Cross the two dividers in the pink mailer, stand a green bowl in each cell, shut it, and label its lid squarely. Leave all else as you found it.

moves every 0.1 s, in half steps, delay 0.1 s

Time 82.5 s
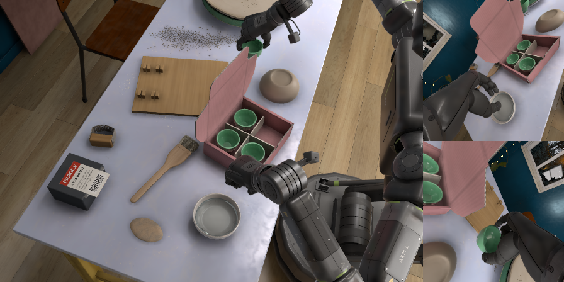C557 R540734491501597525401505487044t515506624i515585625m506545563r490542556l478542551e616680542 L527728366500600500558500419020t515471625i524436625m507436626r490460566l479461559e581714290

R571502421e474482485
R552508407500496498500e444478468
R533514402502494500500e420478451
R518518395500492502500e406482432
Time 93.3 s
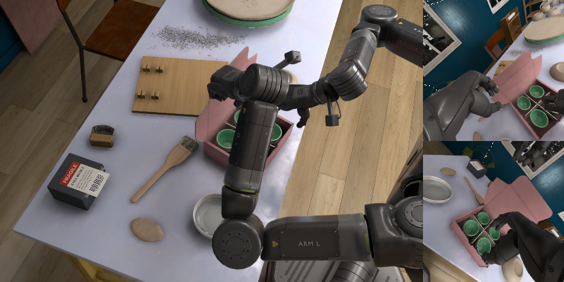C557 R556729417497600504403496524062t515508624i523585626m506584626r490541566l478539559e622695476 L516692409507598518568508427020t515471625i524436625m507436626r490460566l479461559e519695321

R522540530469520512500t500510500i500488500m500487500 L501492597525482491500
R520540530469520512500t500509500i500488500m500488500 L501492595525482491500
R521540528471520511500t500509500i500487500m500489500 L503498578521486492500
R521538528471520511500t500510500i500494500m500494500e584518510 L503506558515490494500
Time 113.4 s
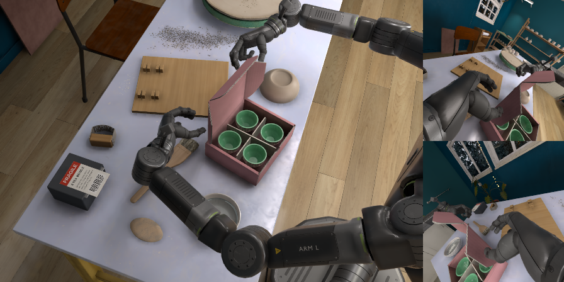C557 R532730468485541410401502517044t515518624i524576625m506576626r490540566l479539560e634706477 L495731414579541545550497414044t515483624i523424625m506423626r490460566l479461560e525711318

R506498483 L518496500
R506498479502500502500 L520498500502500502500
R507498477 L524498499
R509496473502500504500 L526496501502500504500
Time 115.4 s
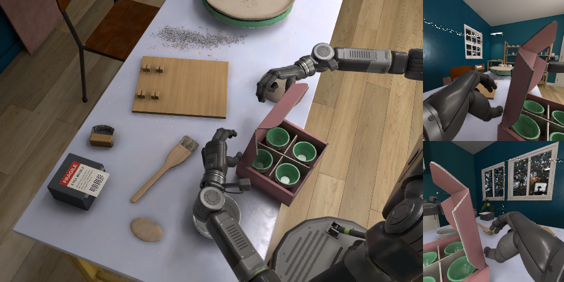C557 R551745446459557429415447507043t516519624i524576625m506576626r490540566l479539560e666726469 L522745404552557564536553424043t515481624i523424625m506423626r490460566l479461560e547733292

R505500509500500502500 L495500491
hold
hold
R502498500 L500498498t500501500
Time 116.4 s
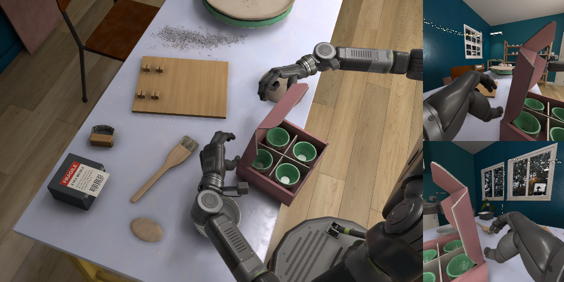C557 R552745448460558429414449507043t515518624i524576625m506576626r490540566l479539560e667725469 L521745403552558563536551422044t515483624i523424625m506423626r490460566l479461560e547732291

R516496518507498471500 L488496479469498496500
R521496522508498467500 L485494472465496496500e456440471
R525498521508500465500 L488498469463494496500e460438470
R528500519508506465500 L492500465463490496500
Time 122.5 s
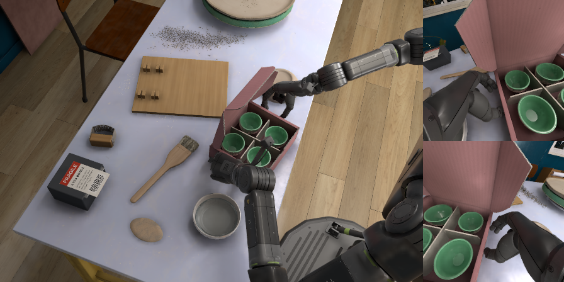C557 R555763450471590468426500567044t515517624i524576626m506576626r490540566l479539560e661714478 L520763399520590538589500454044t515483624i524424625m506423626r490460566l479461560e541726290

R486498502 L493498511
L499498506
R498500496
hold
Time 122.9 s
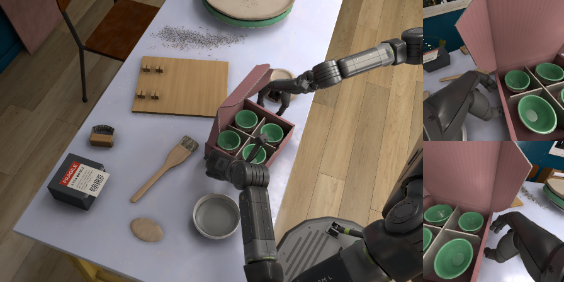C557 R552763452471590468426500567044t515518624i524577626m506576626r490540566l479539560e659714478 L517763401520590538589500454044t515482625i524424625m506423626r490460566l479461560e539725292

Lt501501500i500500501
hold
R502498498 L502498500t501501499
R504496504 L499496494i501500500
R512488513i501501500 L492488485
R519478522t500502501i500497500m500497500 L485476474t500497500i500505500m500503500
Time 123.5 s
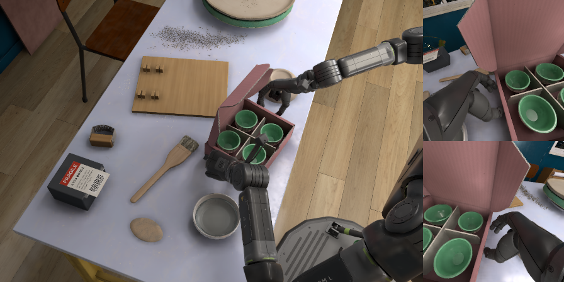C557 R553762452471590467426500567044t516517624i524577626m506576626r490540566l479539560e660714478 L517762400520590539588500453044t516483624i524424626m506423626r490460566l479461560e539725292

R523462528500502502500t499508500i499490500m500491500 L482460466500498502500t499491500i500507499m500509499
R526448529500504502500t498512500i499487500m500489500 L482448464500494502500t499488500i499507499m500512499
R524434529501512506500t500518496i499491498m500491497r500500498l500500499e530462517 L482434470504486504500i500507500m500505500
R517426524501518512500t499501500i500497500m500498500r500499500 L486426480507478507500t500497500m500504500
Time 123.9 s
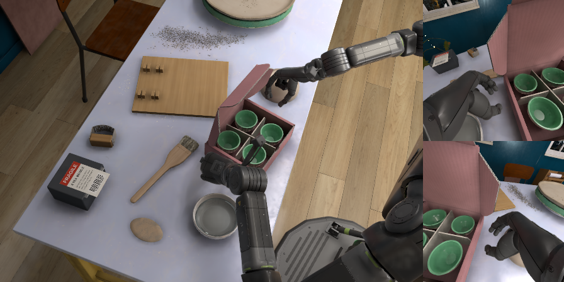C557 R558754458469590468427499569027t515526625i524567626m506567626r490540566l479539560e665709481 L513754394518590540590501456027t515474624i524431625m506433625r490460566l479461560e537720286

R508418521502526516500t500501500i500498500m500499500 L488418487507472509500t500498500i500504500m500502500
R504416516502530516500t501510497i499492498m500494498r500500499l500500499 L491416491507468509500t501486496i499507498m499509498r500500498l500500499
R499418512502530516500t500499500i500498500m500499500r500501500l500500501 L491420495509466509500t500499500i500501499m500501500r499500500l501500500
R495424511502528518500t501507498i500496499m500496499r500501499l500501500 L492426499509468509500t501492498i499505499m500503499r500500499l500500499e486502534
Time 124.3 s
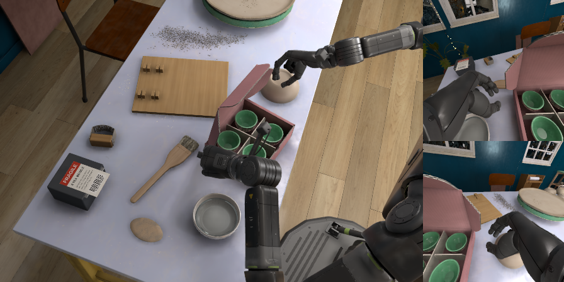C557 R559737463454586477442491581012t516534623i523561624m506562624r490540565l479539559e669704482 L510736391503588547597509476013t515466623i523438625m506438624r490460565l479461559e536718285

R488442503502522514500t499493502i501504501m500503502r500500501l500500501 L495442509505476507500t499506502i500498501m500497501r500500501l500500501
R483460496501514508500 L498458516503486506500i500498501m500498501
R483478494i500503501 L500478518502492502500
R487490493t500498501 L500492514
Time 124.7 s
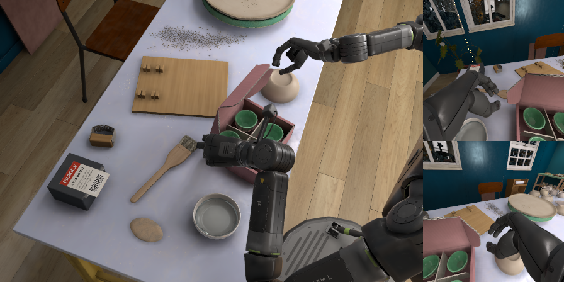C557 R555725464444581485456486588019t515530624i524564625m506564625r490540566l479539560e664706482 L508725394491586551599515493018t515469624i523436625m506436625r490460566l478461560e533720295

R493496495502500500500e490496501 L501498508500500500500t500501500
hold
hold
L502498500
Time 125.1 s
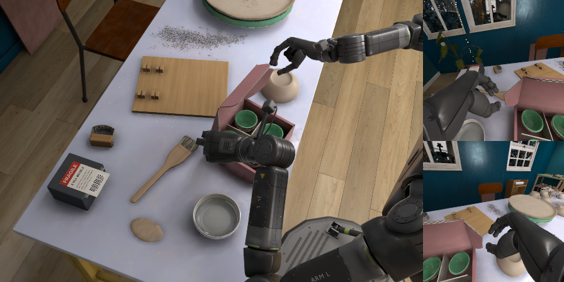C557 R554725463444581486456485588020t515529625i524564626m506564625r490540566l479539560e662705482 L508725395491586551599515493020t515470624i523436625m506436625r490460566l478461560e533720296

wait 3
R502498498 L502498498
hold
hold
L502498500
hold
R502498498500502500500 L502498502500498500500
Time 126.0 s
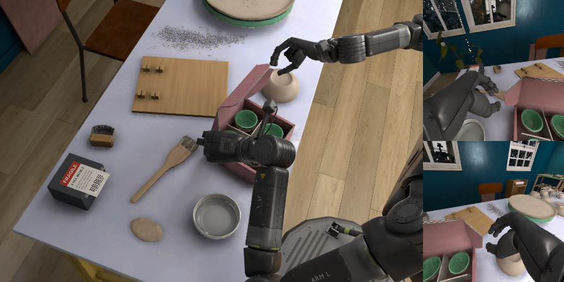C557 R554725463444582486456485588020t515529625i524564626m506564625r490540566l479539560e662705482 L509725395491586551599515493020t515470624i523436625m506436625r490460566l478461560e533720296

R499498494498506502500 L504498502502494500500
R497500488498512502500 L509500507502488500500
R492500483498516502500 L512500515502484500500
R486500482498516502500 L508500521502486500500
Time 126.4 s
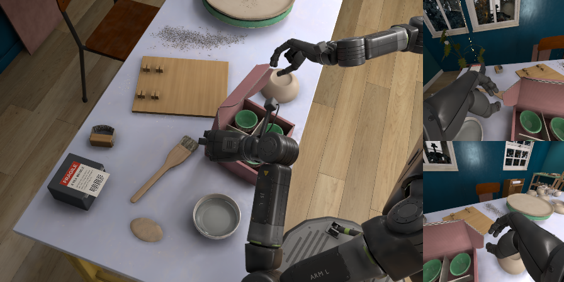C557 R554725462442581488461485591020t515529625i524564626m506564625r490540566l479539560e661707481 L510725396488585551599514499020t515470624i523436625m506436625r490460566l478461560e534721299

R478500482498512500500 L505500526502490498500
R476498485500508500500 L503498526500494498500
R479498488 L501498524
R483498492t500506500i500495500m500495500 L502498518t500495500i500505500m500505500
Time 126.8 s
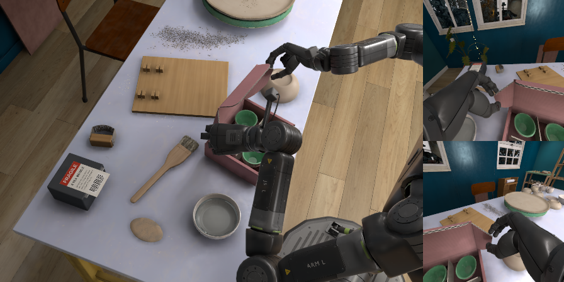C557 R549725459441580492468486594020t515529625i524564626m506564625r490540566l479539560e652711479 L510725402486585550599513506020t515470624i523436625m506436625r490460566l478461560e534724308

R489496495 L501498508
Rt500506500i500494500m500495500 L500498502i500506500m500505500
Rt500505500i500494500m500495500 Lt500496500i500506500m500505500
Rt500505500i500494500m500495500 Lt500496500i500506500m500505500
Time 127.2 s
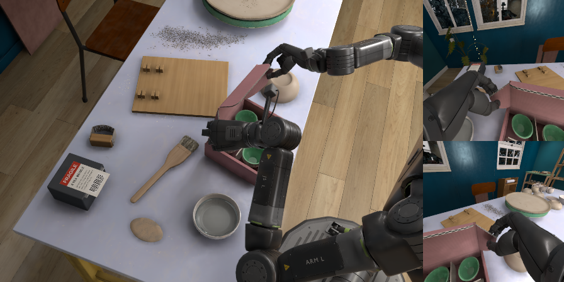C557 R547725458441580492469486594009t515535625i524559626m506559625r490540566l479539560e648712478 L510725404486585550599513505010t515466624i524441626m506441625r490460566l478461560e534724311

Rt500505500i500494500m500494500 Lt500496500i500506500m500505500
Rt500505500i500494500m500494500 Lt500496500i500501500m500505500
Rt500505499i499496499m500498499 Lt500496500i500499499m500505500
Rt501515494i498492496m499495496r500500498l500500498 Lt501495498i499505498m500502498l500500499
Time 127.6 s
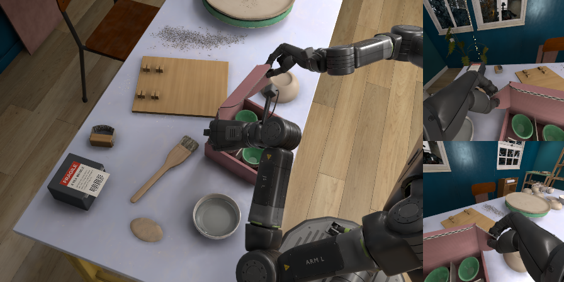C557 R547725458441580492469486594000t515538625i524554627m507553626r490540566l479539560e649712478 L510725404486585550599514505001t515462625i524445626m506447626r490460566l478461560e534724311

Rt503525488i496487493m499491493r500500497l501500497 Lt502485494i498511496m499506496r500500497l501500497
Rt503528486i497486493m499489494 Lt503476489i497516495m499511493
Rt504528487i496484493m499488494r500500497l501501497 Lt503474488i496515494r500500497
Rt503527487r500500497 Li496515494m499511494r500500497l501500497
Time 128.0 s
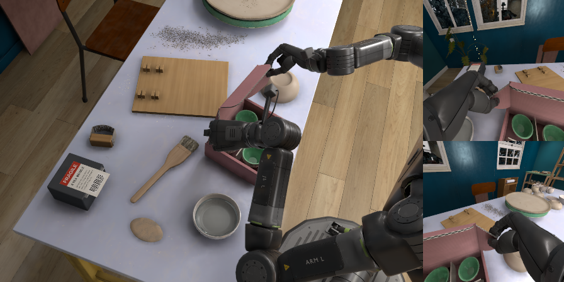C557 R547725458441580492469486594000t515541624i524554626m507553624r490540563l479539557e649712478 L510725404486585550599513506000t515460624i524447626m506448624r490460564l479461557e534724311

Rl500500498 Lt503474488i496515493r500500497
Rt504527487r500500497l500500498
R502498498 L504498498m501511494r500500497l500500498
Ri499484493r500500497l500501498
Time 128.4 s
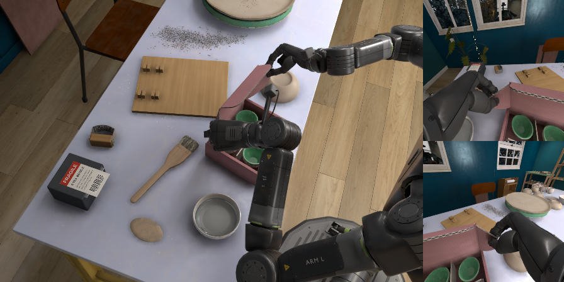C557 R547725458441580492469486594000t514541624i521554626m506553624r491540560l479540554e649712478 L510725404486585551599513506000t515460624i524447626m504448624r491460560l479461555e534724311

Lr500500497l500500498
hold
Ri496485493m500489495r499501499l500501498
Lr499499499l500499499
R503498494496504502500 L506498499502496500500
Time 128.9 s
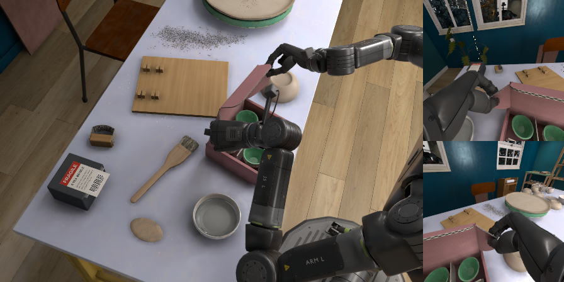C557 R547725458441580493469486594000t515541624i524553626m506552624r490540558l479541552e649712478 L510725404485585550599513506000t515460624i524447626m507448624r491460558l479461553e534724311

R505500489494510505500t503527487r500501499 L512500499506490497500
R510502483493518507500 L520502496509482495500r500499499l500499499
R513504476489524509500e480522482 L526506495513474492500e515520522
R515508474487530512500i497484493r500502499 L528508495515470490500
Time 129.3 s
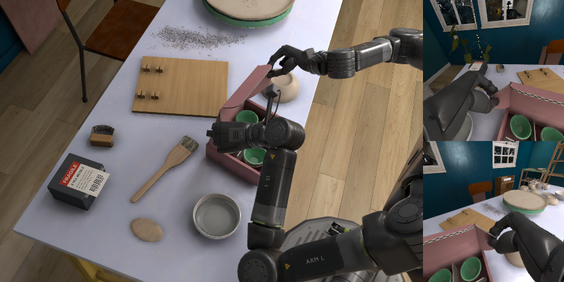C557 R549726456437578495479489597000t515541624i523554626m508552625r490541557l478541551e646716475 L512726403482583553598510516000t515460624i524447626m507448624r490459557l478459552e536727313

R513508474485532512500 L530510497517468490500m498510495r500498499l500499499
R513510472483532514500 L528510499519468490500
R511510471484530516500 L528510499521470492500
R509512471484528518500 L526512499523470491500
